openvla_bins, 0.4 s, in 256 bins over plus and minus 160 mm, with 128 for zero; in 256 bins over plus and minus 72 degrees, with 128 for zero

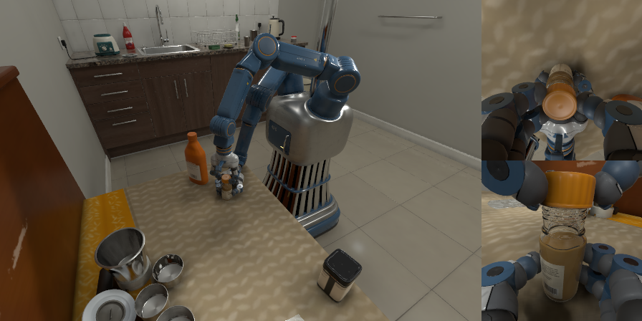R -57 127 944, -23 64 -73, -97 -12 19, 36, tips 0 -30 115, 15 28 116, -15 29 117. L -61 64 892, 1 83 55, -99 -9 14, 29, tips 0 27 115, 15 -25 117, -15 -25 117. Camera 681, -1 -82 -57

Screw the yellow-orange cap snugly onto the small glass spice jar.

128 128 128 128 128 128 49 128 128 128 128 128 128 128 128 128 125 129 127 128 128 128 31 128 128 128 128 128 128 128 128 128
